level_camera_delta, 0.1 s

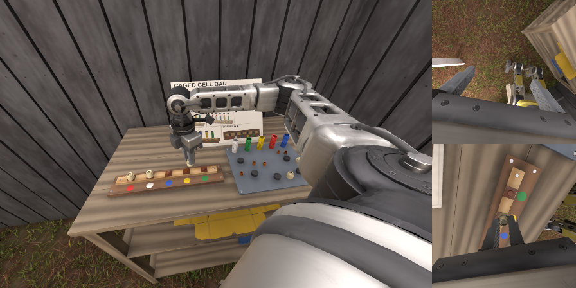R -93 352 361, 1 100 0, 67 0 -74, 18. L -446 120 -100, 0 100 0, 72 0 69, 110. Base. Head -44 38. Camera 438, 0 62 78, 100 0 0

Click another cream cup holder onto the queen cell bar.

R452504493500500501482 L500500500 B500500500 E501500
